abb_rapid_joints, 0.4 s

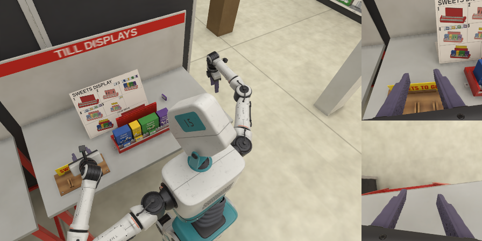R joints 104 48 -103 45 -93 98 103, 542 -553 968, -7 -20 -98, -95 32 0, 64. L joints 88 96 -66 134 -111 63 44, 477 379 1088, 82 0 -58, 0 -100 0, 51. Torso joints 320. Base. Camera -243 380 2108, 47 -40 -79, -59 -81 5
T_ROB_R: MoveAbsJ [104.0,48.3,-103.2,44.9,-93.3,97.9,103.4], vmax, fine, tool0;
T_ROB_R: g_MoveTo 64.0;
T_ROB_L: MoveAbsJ [87.6,96.4,-66.1,134.4,-110.6,63.0,44.4], vmax, fine, tool0;
T_ROB_L: g_MoveTo 51.0;
Set_torso [320.1];
Set_base [0.0,0.0,0.0];

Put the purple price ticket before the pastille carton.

T_ROB_R: MoveAbsJ [104.0,48.2,-103.1,45.1,-93.3,97.8,103.7], vmax, fine, tool0;
T_ROB_L: MoveAbsJ [87.6,96.9,-66.1,134.6,-110.4,62.7,44.2], vmax, fine, tool0;
Set_base [-1.6,-0.1,9.0];
